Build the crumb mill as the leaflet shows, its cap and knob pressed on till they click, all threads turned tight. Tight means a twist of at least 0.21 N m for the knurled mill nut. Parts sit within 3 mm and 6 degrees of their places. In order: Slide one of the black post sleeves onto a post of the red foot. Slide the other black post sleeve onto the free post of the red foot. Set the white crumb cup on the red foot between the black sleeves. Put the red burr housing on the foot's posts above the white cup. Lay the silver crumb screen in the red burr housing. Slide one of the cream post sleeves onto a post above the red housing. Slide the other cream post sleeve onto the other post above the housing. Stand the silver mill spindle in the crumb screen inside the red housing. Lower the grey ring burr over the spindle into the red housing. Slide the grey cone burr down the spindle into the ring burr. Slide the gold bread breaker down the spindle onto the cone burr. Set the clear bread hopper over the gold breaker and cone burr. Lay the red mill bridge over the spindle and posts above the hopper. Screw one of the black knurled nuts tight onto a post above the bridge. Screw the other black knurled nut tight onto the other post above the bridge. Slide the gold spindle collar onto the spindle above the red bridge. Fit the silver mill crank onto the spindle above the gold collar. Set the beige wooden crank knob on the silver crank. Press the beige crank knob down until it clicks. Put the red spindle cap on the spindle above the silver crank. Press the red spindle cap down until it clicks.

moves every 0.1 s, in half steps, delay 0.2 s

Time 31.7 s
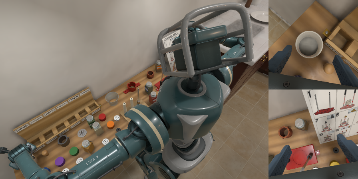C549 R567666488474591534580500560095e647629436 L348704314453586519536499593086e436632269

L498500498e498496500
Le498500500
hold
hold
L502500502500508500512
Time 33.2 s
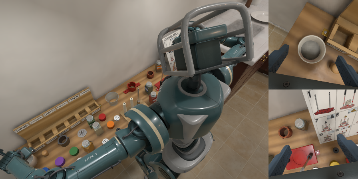C549 R567666488474591534580500560095e647628436 L347704314459587529558500582098e435631270

hold
hold
L500498498
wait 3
L494522503
L489542508
L485552510
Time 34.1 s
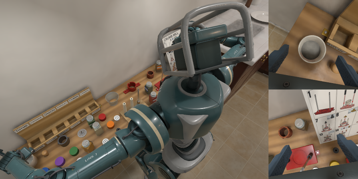C549 R567666488474591534580500560095e647628436 L346705314459587529558500582098e435632271

L485548510
L489538508e481510535
L493526505
L494510503
hold
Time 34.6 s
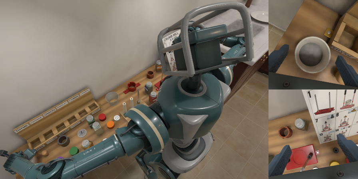C549 R567666488474591534580500560095e647628436 L343716316459587529558500582098e430635280

hold
L500500500500500500469
hold
hold
hold
hold
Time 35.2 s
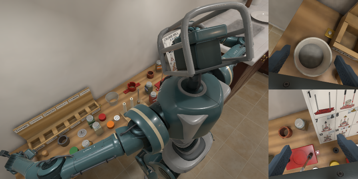C549 R567666488474591534580500560095e647628436 L343717316459587529558500582083e430635280

hold
hold
L500500500500500500495
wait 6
L500500502
hold
hold
hold
L500470500
L500436500500502500500
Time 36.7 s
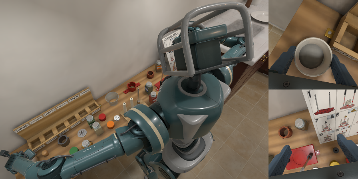C549 R567666488474591534580500560095e647628436 L343716316459587529558500582071e430635280

L500406500
L502394502500504498500
L500388502
L500388500500504500500
L500388500
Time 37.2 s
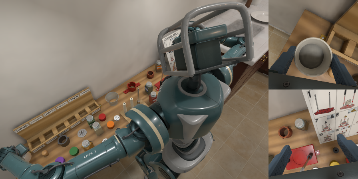C549 R567666488474591534580500560095e647628436 L343693317460587529560500580071e434630273

L505390503502504500500
L514394512
L527402522500504500500
L552422539500504500500
L572446552500506500500
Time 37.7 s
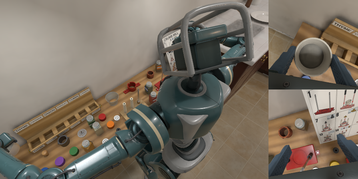C549 R567666488474591534580500560095e647628436 L346665319461587531562500578071e436627270

L586474560
L590492566500504498500
L593500567500504498500
L591500568
L593502567502504500500
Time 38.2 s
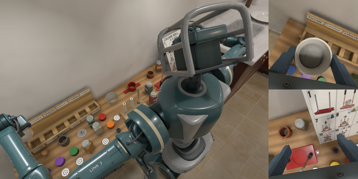C549 R567666488474591534580500560095e647628436 L370658335462587532565501576071e440629264

L593502567
L593500567500504498500
L593500567500506498500
L591500568
L591500568500504500500
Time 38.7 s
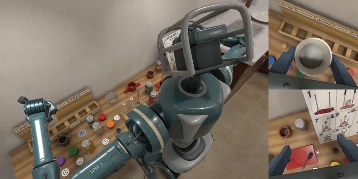C549 R567666488474591534580500560095e647628436 L394658352463587534568500574071e439629264

L590500566500504500500
Re498500500 L592500565e474476542
L592498565500504500500e471468553
L590496566500504500500e470462561
L592502565500504498500
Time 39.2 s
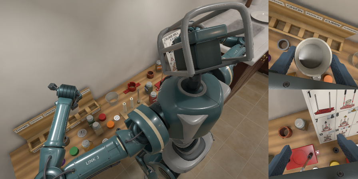C549 R567666488474591534580500560095e647628436 L416658368464587534569501572071e433624274

L591500568
L591498568502504500500
L590498566
L592498565500504500500e490456609
L592500565500504498500
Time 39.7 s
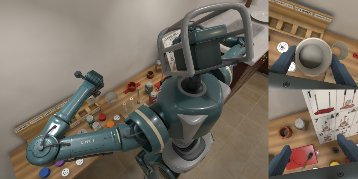C549 R567666488474591534580500560095e647628436 L443658386465587536572500570071e426614297

L593498567500504498500
L592498565502504500500
L592498565502504500500e527470617
L590500566500504500500e539472616
L591498568500504500500e547476612
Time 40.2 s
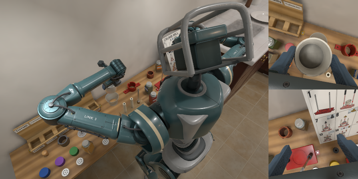C549 R567666488474591534580500560095e647628436 L465658401467587536574500568071e429605328

L592500565500504500500e554484607
L592498565502504500500e559488599
L592498565502504500500e566492591
L592498565502504500500e571494587
L592500565500504500500e576498580
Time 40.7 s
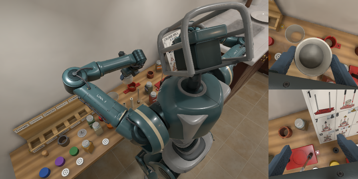C549 R567666488475591534580500560095e647628436 L489658418468587537576500565071e444600356

L590500566500504498500e581500573
L588500564500504498500
L575498554502504500500
L558498540
L531498522
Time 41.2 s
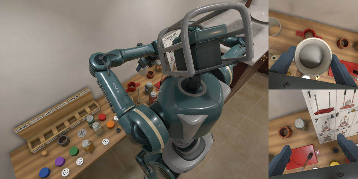C549 R567666488474591534580500560095e647628436 L512658434469587538578500563071e465601374

hold
hold
hold
hold
B499497500
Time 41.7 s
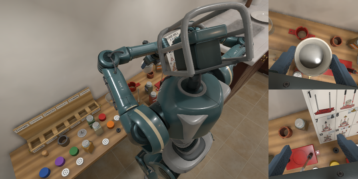C549 R567666488474591534580500560095e647628436 L516658437469587539578500563071e469601376

B498492500
B497486500
L502500502 B496480500
B495475500
B494471500
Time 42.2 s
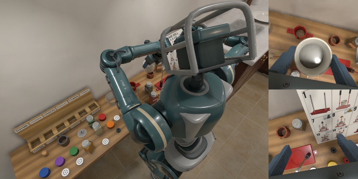C549 R573666491475591534580500560095e652628438 L521658440469587539578500563071e473601378

B493467500
B493465501
B493463501
B493463500
B493463500
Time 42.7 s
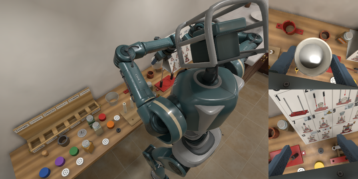C549 R588666499474591534580500561095e667628447 L537658449469587538578500563071e489601387

B493465500
B493467500
B494471500
B495475500
B496480500
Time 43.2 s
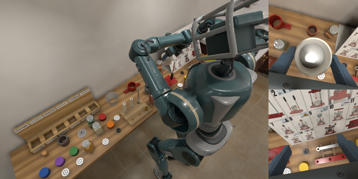C549 R604666508474591534580500561095e683628455 L553658457469587538578500563071e505601395

B497485500
B498491500
hold
hold
L498518498
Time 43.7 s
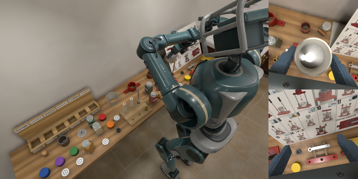C549 R609666510474591534580500561095e690628459 L558658459469587538578500563071e511601399

L500538498
L500550500
L500550500
L498550498
L500548498
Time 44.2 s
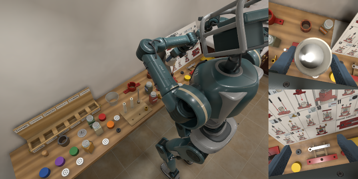C549 R609666510474591534580500560095e689628458 L558667459469587538578500563071e510605400

L500548498
L498548498
L498550498
L500550500
L500548500
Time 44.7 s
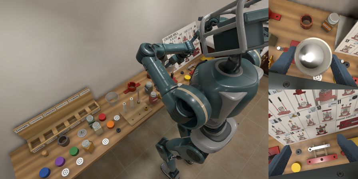C549 R609666510474591534580500561095e689628458 L557681459469587538578500563071e510612402

L498548500
L498548498
L500548498
L500548498
L498550498
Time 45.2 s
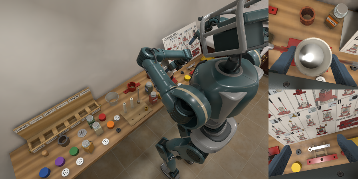C549 R609666510474591534580500561095e689628458 L557693459469587539578500563071e511619404

L498548498
L498548498
L498548498e511522506
L500546500
L500538498
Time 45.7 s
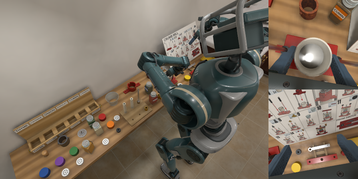C549 R609666510474591534580500561095e689628458 L556707458469587538578500563071e513626405

L500528498
L500520500
L500514500
hold
L500502500
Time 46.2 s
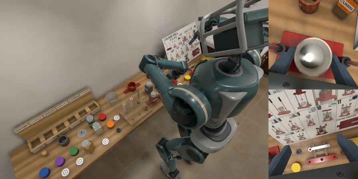C549 R609666510474591534580500561095e690628458 L556713458469587538578499563071e514630406

hold
hold
L500500500500500500510
L500500500500500500506
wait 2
L505488495
